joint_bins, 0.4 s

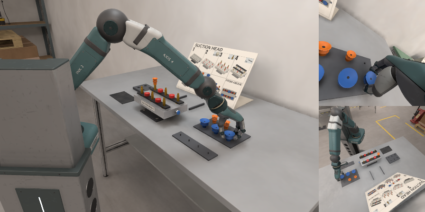R joints 86 33 98 13 0, 117 -620 29, 0 0 -100, 7 -100 0, 27, tips 15 25 124, 24 67 125, 6 67 125. Torso joints 529. Base. Camera -639 -385 511, 90 4 -43, 4 -100 -1

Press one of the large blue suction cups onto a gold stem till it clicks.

127 116 127 142 128 33 128 128 128 128 128 128 128 128 128 128 128 128 128
